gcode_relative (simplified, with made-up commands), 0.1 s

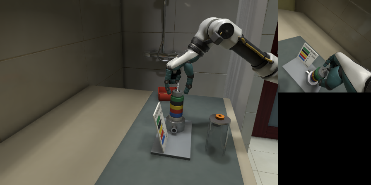R 577 -293 165, 0 11 -99, 100 -3 0, 25, tips 15 19 124, 15 75 126, 7 43 73, -10 41 64, -22 40 58. Base. Camera 718 346 410, -2 -93 -37, -100 2 -1

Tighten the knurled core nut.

G91 G1 X0.0 Y0.0 Z0.0 A0.1 B0.0 C11.6 S25.4
M100 (ring) 0.0 0.0 1.0
